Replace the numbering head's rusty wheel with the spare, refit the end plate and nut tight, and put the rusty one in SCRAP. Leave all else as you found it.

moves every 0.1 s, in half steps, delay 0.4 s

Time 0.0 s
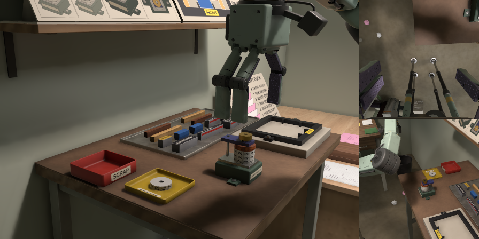C516 R527534377500600500561500579120e594503430

hold
R501500510500504500500
R503500526500512500500
R509500552500518500500
R512502578500522500500
R515504596500522500500e554530507
R516504606500522500500e569510492
R517506608502524499500e568496484
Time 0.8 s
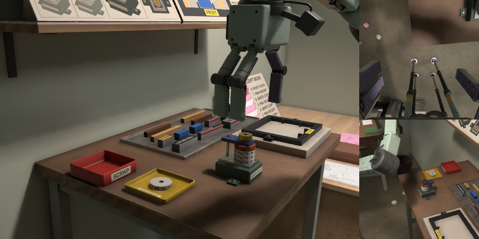C516 R528534383500600500567500574120e598505430

R518508605502524499500e553504489
R517512608502522499500e541510492
R517516608502522499500e541494484
R517520599502522499500e533492484
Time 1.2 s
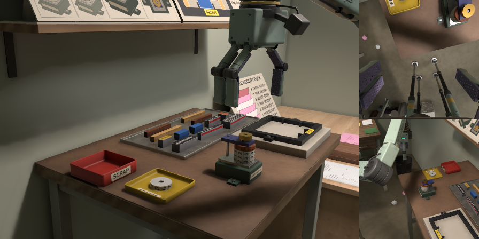C516 R531535405500600499579500561120e611508429

R516522589502522499500e523504493
R509520566502522501500
R505516544502520501500
R502508522502514499500
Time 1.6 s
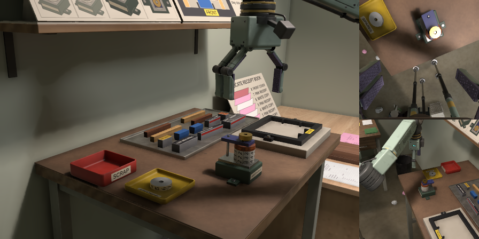C516 R535538427500600499588500547120e619509427

R500504506502506499500
R500500500
hold
R500500500500500500460
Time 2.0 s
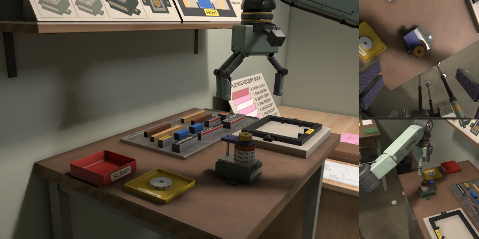C516 R537541438500600499594500535120e621511427

R498500501500508500460
R498500501500518500460
R500502500500526500460
R500502500500530500460
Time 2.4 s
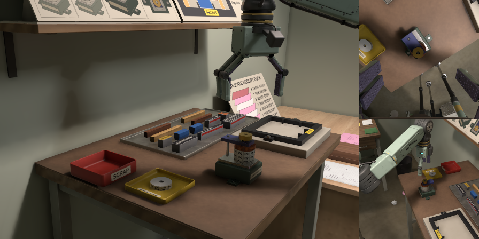C516 R537541438500600500594500534119e621510427

R500504500500530500460
R500504500500532500460
R500504500500532500460
R499506502500534500468
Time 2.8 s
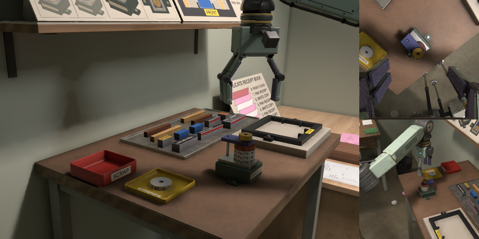C516 R537542438500600500599500517090e622508426

R499508502500534500500e499508504
R499508502500534500500e498516509
R498508501500534500500
R500510500500536500500
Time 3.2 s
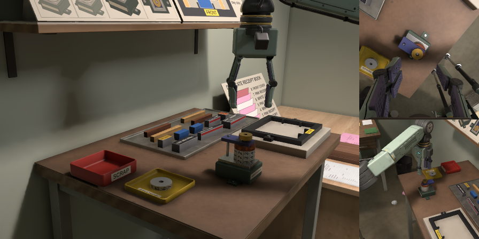C516 R536543438500600500600500493053e622506424

R499510502500536500500
R499510502500536500500e502500499
R499512502500536500500e500516508
R499514502500536500500e500516508
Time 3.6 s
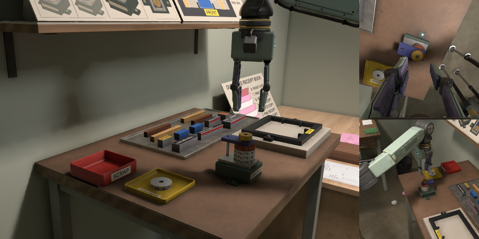C516 R536545438500600500594500467039e622507425

R499514502500534500500e502504501
R498516501502536499500
R498516501502536499500
R498516501501534502500
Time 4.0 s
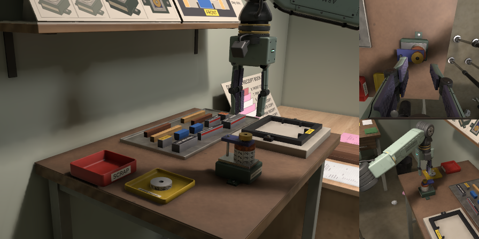C516 R536547439500600500582500443039e622509426

R501516502501536502500e504504499
R501516502500534500500e500518508
R498514501500532500500e498518509
R498514501500532500500
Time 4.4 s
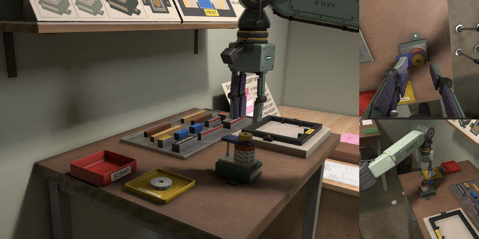C516 R535551439500600500564500423039e623507425

R500512500500532500500
R500512500500532500500
R500512500500530500500
R500510500500528500500
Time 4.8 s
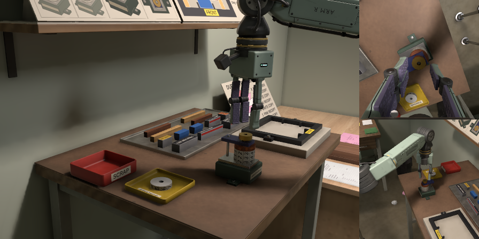C516 R535554439500600500542500409039e623510426

R500512500501520502500
R500520500
R502520501
R500514500500500500500
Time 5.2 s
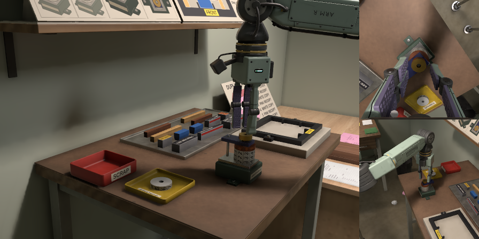C516 R535556439501600500521500402039e623508425

R500504500500528500500e498516509
R498500501500574500500e497506505
R498500501500602500500e499504502
R500500500500612500500e500498500
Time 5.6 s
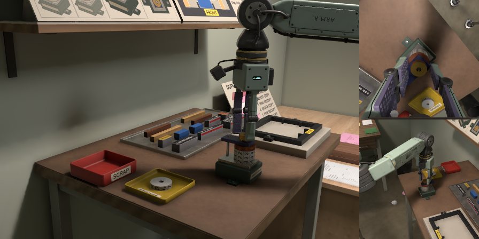C516 R536560439500600500517500401039e624509425

R500500500500606500500e499508504
R500500500500598500500
R500502500500568500500
R500500500500532500500
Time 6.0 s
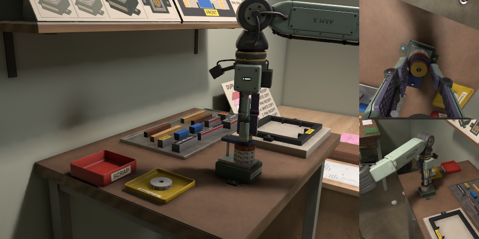C516 R535560439500600500453500412039e624510426

hold
R500500500500500500460
hold
hold
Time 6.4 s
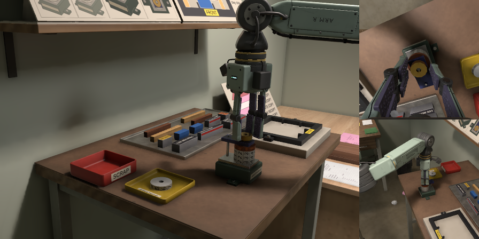C516 R535560439500600500416500446039e624508425

hold
hold
hold
hold
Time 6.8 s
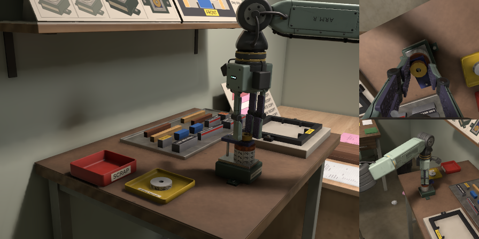C516 R535560439500600500416501446027e624508425

hold
R500500500500456500500
R500500500498414501500
R499500498498398501500
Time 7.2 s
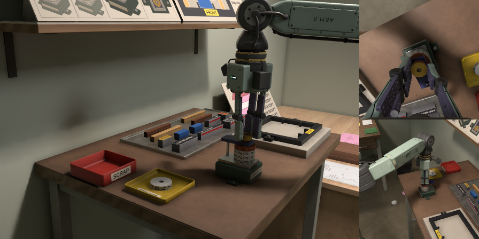C516 R535560439500600500416501446027e624508425

R499500498500396500500
R499500498500398500500
R499500498498396501500e498518507
R499500498498396501500e499512504
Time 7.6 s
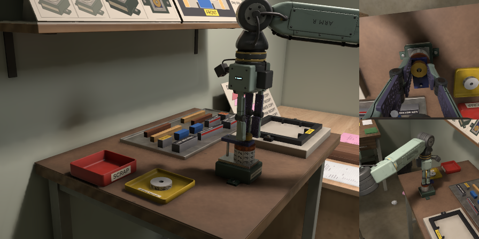C516 R535560440500600500451500413027e624514427

R499500498500398500500e500500500
R500500500498398501500e500500500
R500500500498400501500e501506502
R500500500500398500500e500500500
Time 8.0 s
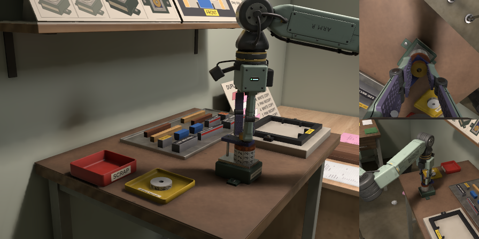C516 R535560440500600501525501403027e623519430

R500500500500398500500e499496498
R500500500500396500500e501490496
R500500500500396500500
R500500500500398500500e500498500
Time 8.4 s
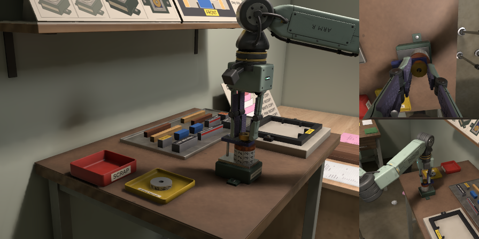C516 R535560440500600500585500447027e623519430

R500500500499398498500e498498501
R500500500500400500500e499494498
R500500500500398500500e500500500
R500500500502398499500
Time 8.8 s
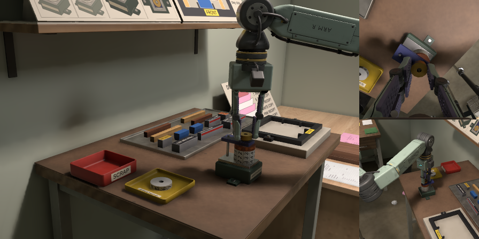C516 R535560440500600500598500522027e623519429

R500500500500404500500
R500500500500440500500
hold
hold
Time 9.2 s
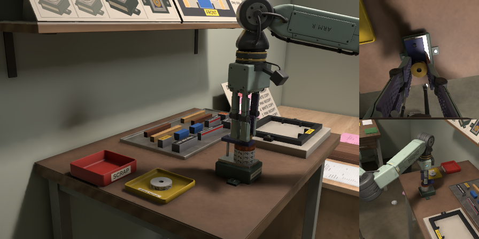C516 R535560440500600500556500583027e623520430

hold
R500500500500500500510
R500500500500500500508
hold
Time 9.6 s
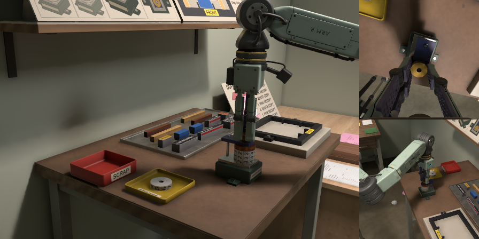C516 R535560440500600500533500595027e622523431

hold
R500500500500524500500
R500500500500568500500e507468488
R500500500500600500500
R502500499500608500500
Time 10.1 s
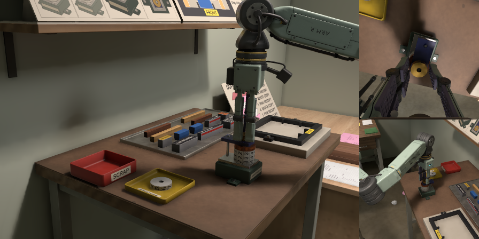C516 R535560440500600500532500595035e622523431

R502500499500610500500
R500498500500612500500
R500498500500612500500e501476489
R500500500500612500500e502488493
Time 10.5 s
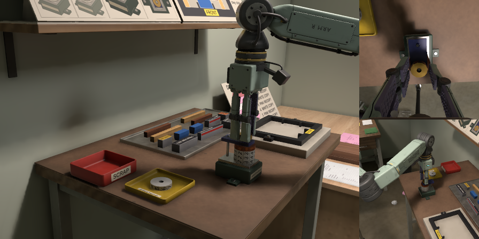C516 R535560439500600500576500565035e624516428

R500500500500612500500e501504502
R500500500500612500500e502498499
R500500500500612500500e502502501
R500500500500610500500e501494496
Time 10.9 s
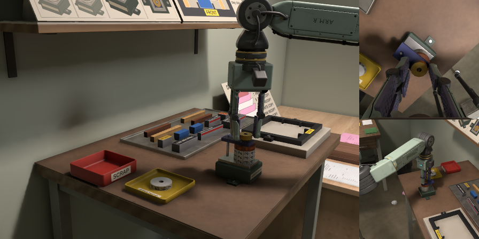C516 R536560439500600500599500489035e624510426

R499500498500610500500e500502500
R500500500500610500500e501506502
R498500501501610502500e501504502
R500500500500612500500e500498500
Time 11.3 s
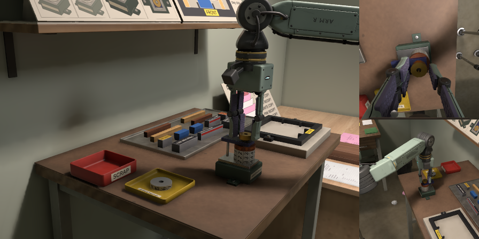C516 R536560439500600500559500419035e624510426

R500500500500612500500e500498500
R500500500500610500500e499508504
R500500500500610500500e500500500
R500500500500610500500e498500501
